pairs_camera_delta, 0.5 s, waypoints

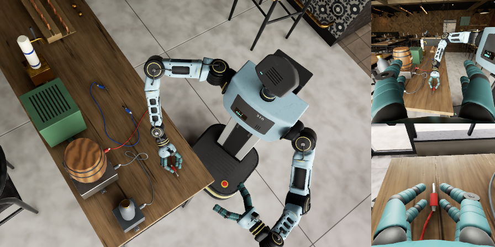R -58 220 1703, 35 87 36, -84 46 -30, 26, tips 18 -21 131, 19 21 131, -19 21 131, -19 -21 131. L 168 284 1299, -66 -69 29, 75 -56 35, 112, tips 19 66 131, 19 -66 131, -19 -66 131, -19 66 131. Base. Camera 1683, 12 -39 -91

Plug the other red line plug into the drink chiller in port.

R: position x=-1 y=+3 z=+7 rotation rx=-0.7 ry=+0.3 rz=+0.7 grip=+1 thumb thumb_x=+0 thumb_y=+0 thumb_z=+0 index index_x=+0 index_y=+1 index_z=+1 middle middle_x=+0 middle_y=+0 middle_z=+0 ring ring_x=+0 ring_y=+0 ring_z=+0 | L: position x=+0 y=+0 z=+0 rotation rx=+0.0 ry=-0.1 rz=+0.1 | base forward=+0 left=+0 turn_left=+0.0
